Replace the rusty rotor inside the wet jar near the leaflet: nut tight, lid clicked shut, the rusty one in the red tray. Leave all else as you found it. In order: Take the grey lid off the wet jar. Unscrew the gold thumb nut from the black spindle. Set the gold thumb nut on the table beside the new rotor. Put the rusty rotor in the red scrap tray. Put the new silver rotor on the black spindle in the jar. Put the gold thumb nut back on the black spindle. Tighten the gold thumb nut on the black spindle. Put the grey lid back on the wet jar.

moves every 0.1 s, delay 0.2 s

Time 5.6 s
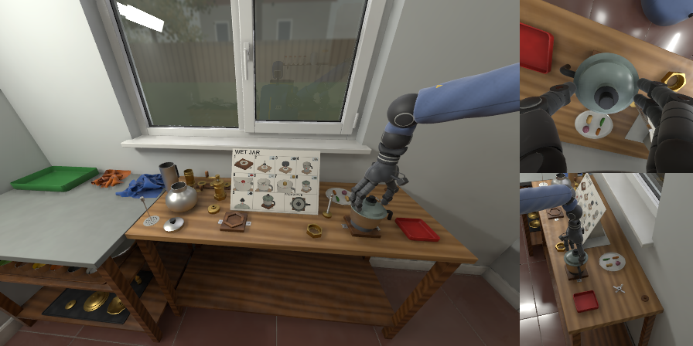C529 R610609385500600500401500483103t500436677i515561678m485562678e661480296

hold
Ri500501500
hold
hold
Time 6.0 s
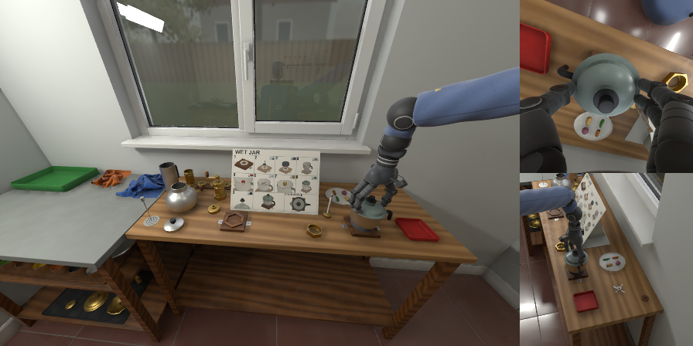C529 R610610385499600500402500483103t500436677i515561678m485562678e661481296

R499500499t500509500i500492500m500491500
R499499499i500494500m500493500
Rt500526499i500481500m500480500
Rt500541493i500469497m500468497
Rt500545491i500464496m500463496
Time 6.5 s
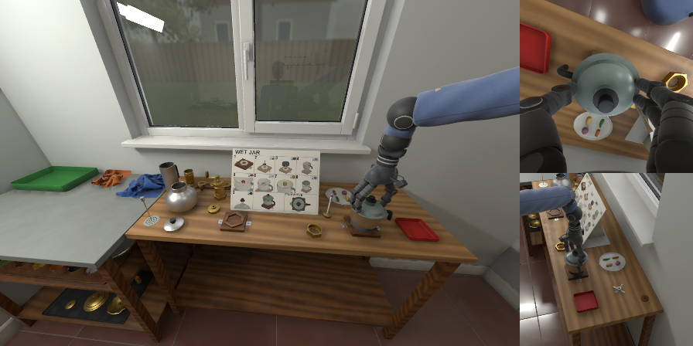C529 R610610385500600500402500483096t500441677i515559678m485559678e661481296

Rt500545490i500463495m500462495
Rt500545490i500462494m500461494
Ri500461494
R499498499
R499497499
R499495499
R499494499
R499492499
